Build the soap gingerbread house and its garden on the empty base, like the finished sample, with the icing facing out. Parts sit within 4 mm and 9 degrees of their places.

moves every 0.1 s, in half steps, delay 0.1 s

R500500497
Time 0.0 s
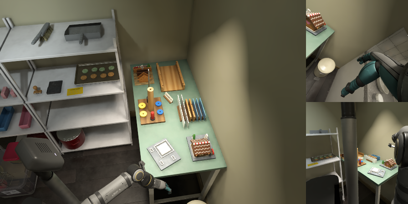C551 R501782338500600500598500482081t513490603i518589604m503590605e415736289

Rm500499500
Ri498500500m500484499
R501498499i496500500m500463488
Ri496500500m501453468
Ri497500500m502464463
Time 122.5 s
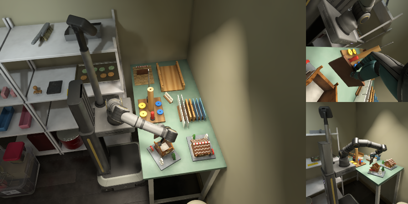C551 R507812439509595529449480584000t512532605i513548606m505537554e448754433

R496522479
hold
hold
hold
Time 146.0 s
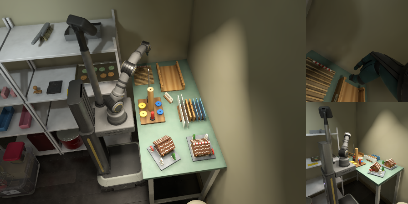C551 R481793625506599515507485599009t512524605i513555606m506537562e456741518

R439614581496470493500
R448626570497474494500
R458638555499480496500
R469642543500484497500
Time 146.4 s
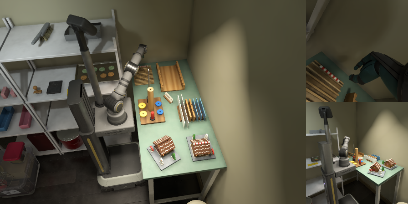C551 R472811637508599513492487599009t512524605i513555606m506537562e458751528

R479634528500490497500
R488616517501494499500
R496590507
R499564501500498500500
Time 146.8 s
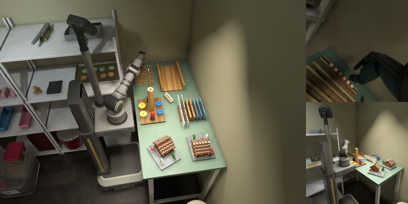C551 R468833642508599513486488598009t512524605i513555606m506537562e459764536

R500536497
hold
hold
R501498499
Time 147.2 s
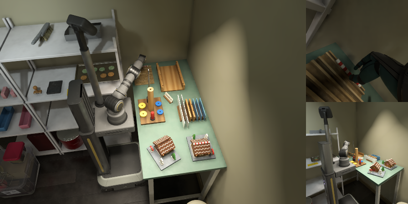C551 R468839643508599513486488598009t512524605i513555606m506537562e460769538

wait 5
R500498497
hold
hold
hold
R500502497501500499500t500502500i500498500
R499508496500502497500
R499516496
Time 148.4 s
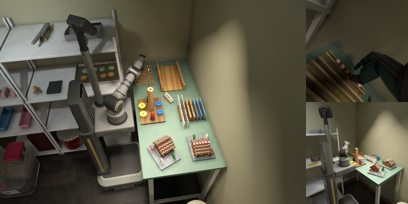C551 R468839643508599513486488598008t512525605i513554606m506537562e459769538

R499520499
R501516499
R501512499
hold
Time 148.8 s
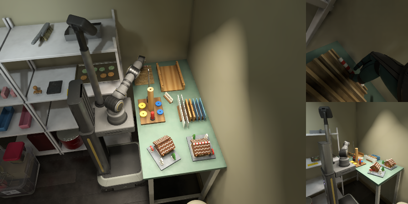C551 R468842642509599513486488598006t512526605i513553606m506537562e459770539

hold
hold
hold
Rt501505500i501494500
hold
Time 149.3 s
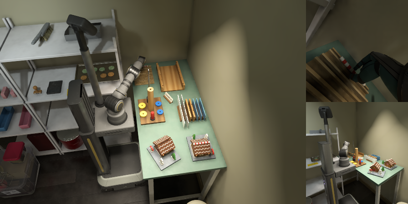C551 R468843642509599513486488598006t512526605i513553606m506537562e459770539

Rt500505500i501494500
Rt500501499i500497499
Rt500505498i501494497m500500499
Rt501506498i501493497m500500497
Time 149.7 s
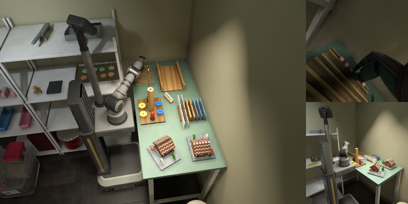C551 R468843642509599513486488598001t513529605i513549606m506537562e459770539

Rt501507498
Rm500500497
Rm500500497
hold
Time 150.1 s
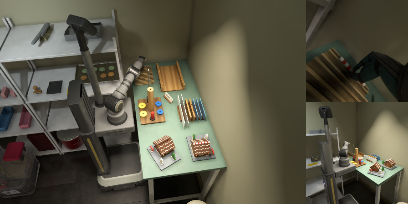C551 R468843642509599513486488598000t513530604i513548605m506537559e459770539

hold
R501490499m500500497
R500476497
R500456497
R503438494
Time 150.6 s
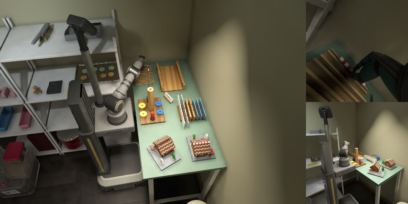C551 R468841642509599513486488598000t513530604i513548605m506537555e459769538

R510416488
R518400475501502501500
R531386454500506503500
R545382436497512503500
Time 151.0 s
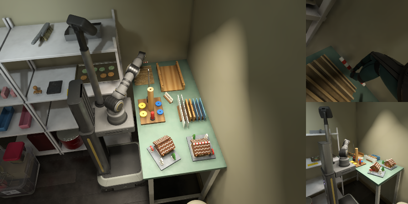C551 R471825639509599513487488598000t513530604i514548605m506537555e459759533

R557388420496520504500
R565398406496526504500
R572410395496532504500
R576420388496536504500
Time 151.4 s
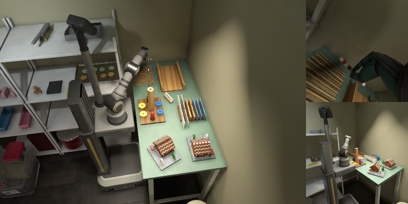C551 R479809627509599511498489599000t513530604i514548605m506537555e460748524

R578430384494542505500
R579438380493544504500
R579444377493548504500
R581448375493550504500
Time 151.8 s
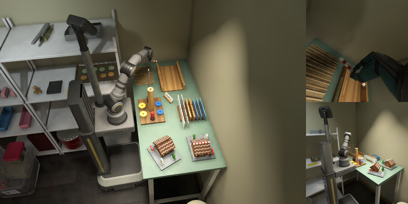C551 R491798608508599506522492597000t513530604i514548605m506537555e455736510

R579454374493554501500
R579458371493556501500
R577464368492558500500
R574468365492560500500
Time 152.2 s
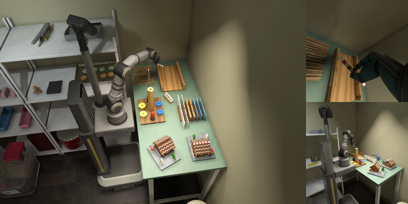C551 R506789584508600499554497584000t513530604i514548605m506537555e445728498

R570474364493562498500
R566478359493564498500
R560482356492566497500
R555486353493568496500
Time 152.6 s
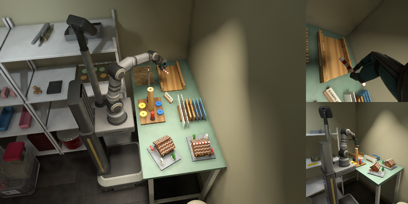C551 R517785560507599493581499559000t513530604i514548605m506537555e438725492

R548490352493568496500
R541494350493566496500
R532498350493566496500
R525502348495566494500
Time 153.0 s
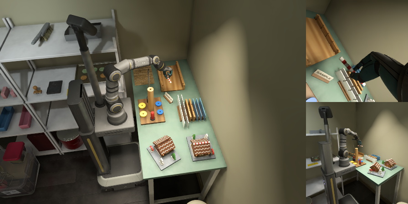C551 R523784539505599487596498529000t513530604i514548605m506537555e434724489

R518506346496564493500
R512508346496562493500
R505512345496560493500
R498514346497558494500
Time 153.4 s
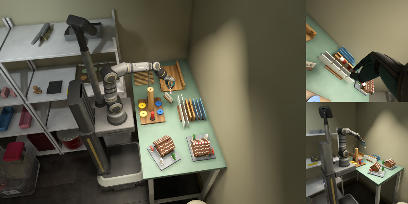C551 R526785510504599483599494488000t513530604i514548605m506537555e428724485

R491518347497554494500
R485520347497552494500
R484522348497552494500
R481524348499550496500
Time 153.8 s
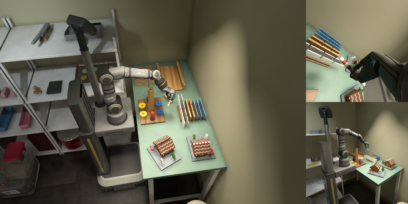C551 R523789484502598482590491458000t513530604i514548605m506537555e424724483

R477528349500548494500
R474530349500546494500
R471536352500544494500
R471540355502542496500
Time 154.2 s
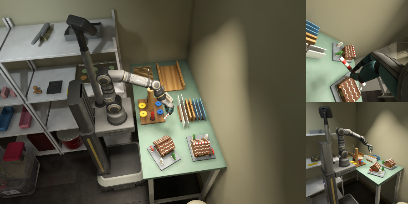C551 R519794459500598482575488435000t513530604i514548605m506537555e424724483

R471548357502540496500
R471554363502538496500
R473564380500534497500
R478572403500528497500
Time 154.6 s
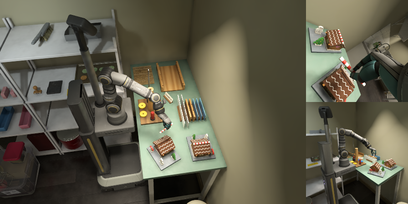C551 R514802436498599484559488420000t513530604i514548605m506537555e430724482

R487576436
R494574467501508499500
R499560487
R500544497
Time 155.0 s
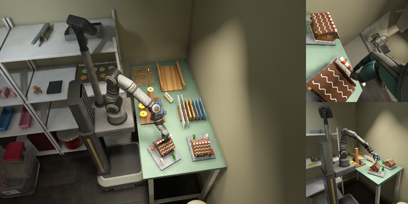C551 R512814428498599484552488416000t513530604i514548605m506537555e437725481

R500526500
hold
hold
hold
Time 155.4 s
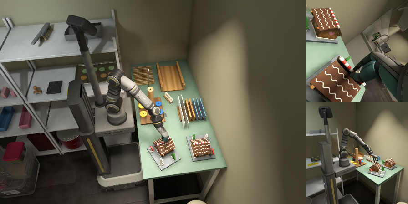C551 R512818428498599485552488416000t513530604i514548605m506537555e441725480

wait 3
R501500501499504501500
R503502503497506503500
R504504502497506503500
R503506500
R501506499
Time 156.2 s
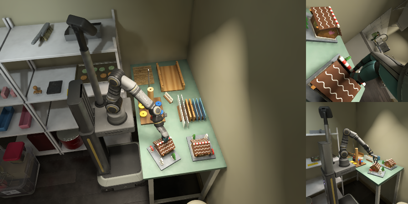C551 R512818428496599483551488415000t513530604i514548605m506537555e442726480

R500508500
R500508500
R500508500
hold
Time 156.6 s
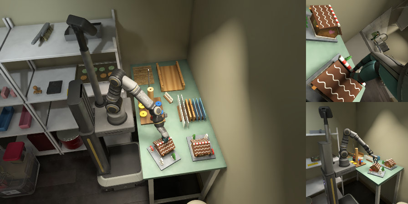C551 R512820428496599483550487414000t513530604i514548605m506537555e443726480

hold
hold
Rt500505498i500496499
R501500499t500502500i500499500
R501498499t500499500i500501500
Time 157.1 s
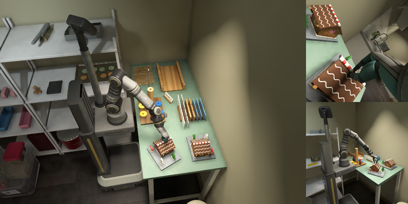C551 R512820428496599483550487414000t513530604i513548605m506537555e443726480

R501496499
R501490499t500499500
R501480499t500498500i500501500
R500460500t500495500i499505500
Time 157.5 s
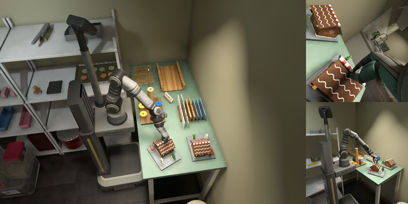C551 R512819428496599483550487414002t512528604i513549605m506537555e442726480

R496442501t500489500i499511500m500500504
R488418508t500485500i499516500
R478404515t500487500i500514500
R468398522m500500502
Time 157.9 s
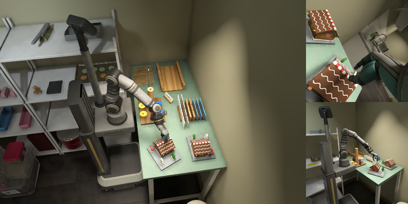C551 R511809429496598483550487414020t512516605i512562605m506537558e433724482

R462404524m500500504
R467426523
R475448518
R485474511
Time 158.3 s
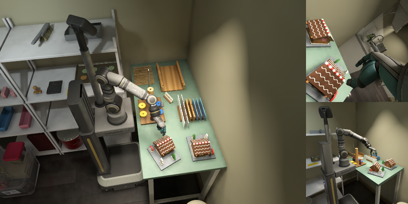C551 R505794433497599483550487414029t512511604i513568605m506537562e420724483

R496488504
hold
hold
hold
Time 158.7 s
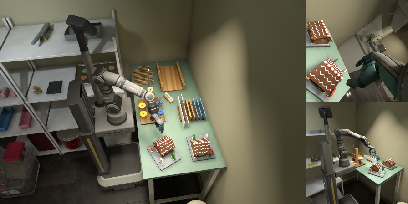C551 R504791434496599483550487414029t512511604i513568605m506537562e418725483

hold
hold
hold
R503502500
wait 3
R500500500
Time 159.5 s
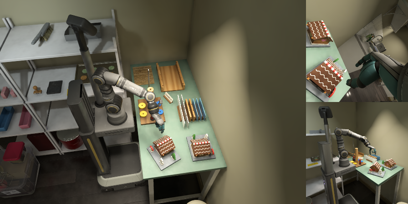C551 R504792434496599483550487414029t512511604i513568605m506537562e418725483

hold
hold
hold
hold
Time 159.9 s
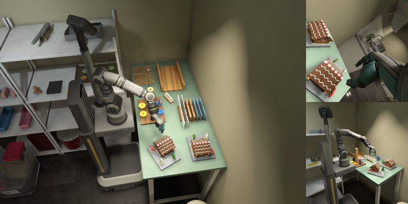C551 R504792434496598483550487414029t512511604i513568605m506537562e418725483

hold
hold
hold
hold
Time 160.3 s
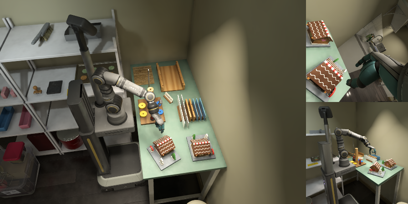C551 R504792434496599483550487414029t512511604i513568605m506537562e418725483

done
